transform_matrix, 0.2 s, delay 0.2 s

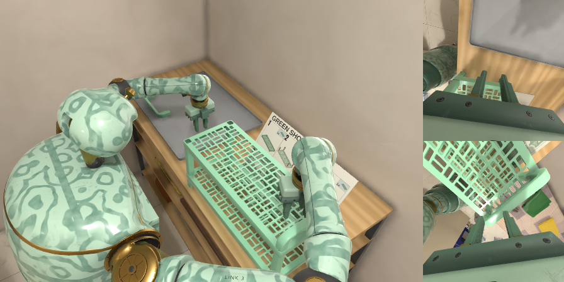R 464 -256 1126, -2 0 -100, 87 -50 -1, 42. L 531 339 961, 2 0 -100, 100 -1 2, 30. Base. Camera 25 -545 1825, 39 62 -68, 84 -54 -1
right matrix: 0.495 0.869 -0.017 0.464 0.869 -0.495 -0.004 -0.256 -0.012 -0.013 -1.000 1.126; gripper: 0.042
left matrix: 0.008 1.000 0.018 0.531 1.000 -0.008 -0.001 0.339 0.000 0.018 -1.000 0.961; gripper: 0.030
base: 0.000 0.000 0.000

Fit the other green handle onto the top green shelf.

right matrix: 0.496 0.868 -0.018 0.464 0.868 -0.496 -0.005 -0.254 -0.013 -0.013 -1.000 1.126
left matrix: 0.008 1.000 0.018 0.531 1.000 -0.008 -0.002 0.340 -0.002 0.018 -1.000 0.961
base: -0.003 0.035 0.000
